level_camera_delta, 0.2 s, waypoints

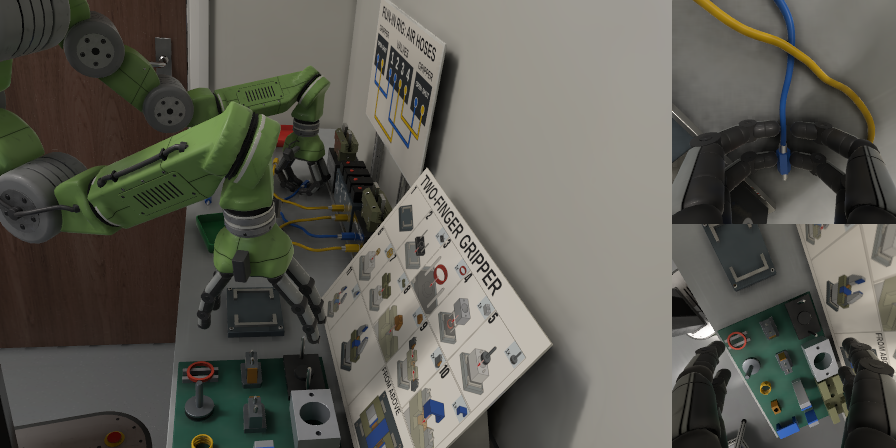R -45 506 635, 12 99 9, 97 -10 -20, 126, tips 18 -74 147, 18 74 147, -18 74 147, -18 -74 147. L -16 645 1297, 1 100 0, -90 0 43, 10, tips 18 14 130, 18 -12 130, -18 -14 131, -18 14 131. Base. Camera 642, 5 49 87, 99 -10 0

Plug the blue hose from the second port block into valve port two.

R500500500 L499502500500500500493t500497500i500505500m500499500r500501500 B500500500
